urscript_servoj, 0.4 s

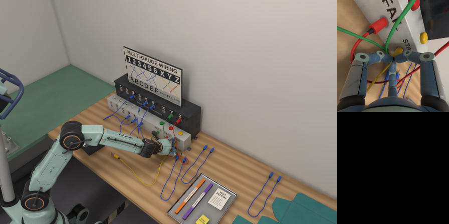R joints 37 22 89 78 34 -33, 639 -309 43, 79 -1 -61, 30 -87 40, 6, tips 0 -9 132, 12 7 129, -10 5 132. Torso joints 19. Base. Camera -167 -976 1186, 58 50 -65, 64 -77 -3
servoj([0.6441, 0.3833, 1.5573, 1.3671, 0.5868, -0.5759])
rq_move(244)
set_thumb([0.000, -0.009, 0.132])
set_index([0.012, 0.007, 0.129])
set_middle([-0.010, 0.005, 0.132])
set_torso([0.019])
set_base([0.000, 0.000, 0.0000])

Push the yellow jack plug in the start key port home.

servoj([0.6407, 0.3824, 1.5605, 1.3700, 0.5820, -0.5781])
rq_move(255)
set_thumb([0.000, 0.001, 0.126])
set_index([0.002, 0.001, 0.123])
set_middle([0.005, -0.002, 0.122])
set_base([0.000, 0.000, 0.0002])
